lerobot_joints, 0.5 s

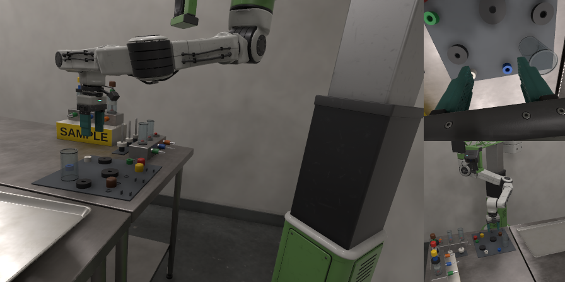R joints -109 75 93 88 -75 -87 -29, 567 436 160, 0 0 -100, -76 65 0, 64. Torso joints 557. Base. Camera -314 545 373, 79 -56 -24, -55 -83 12
{"j1.pos": -109.0, "j2.pos": 75.2, "j3.pos": 92.7, "j4.pos": 88.2, "j5.pos": -75.4, "j6.pos": -87.0, "j7.pos": -29.4, "grip.pos": 68, "t1.pos": 557.4, "forward.pos": 0.0, "left.pos": 0.0, "turn_left.pos": 0.0}

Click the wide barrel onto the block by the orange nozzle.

{"j1.pos": -110.8, "j2.pos": 74.4, "j3.pos": 92.1, "j4.pos": 75.7, "j5.pos": -75.2, "j6.pos": -84.3, "j7.pos": -15.4, "grip.pos": 68, "t1.pos": 557.7, "forward.pos": -0.1, "left.pos": 0.0, "turn_left.pos": 0.0}
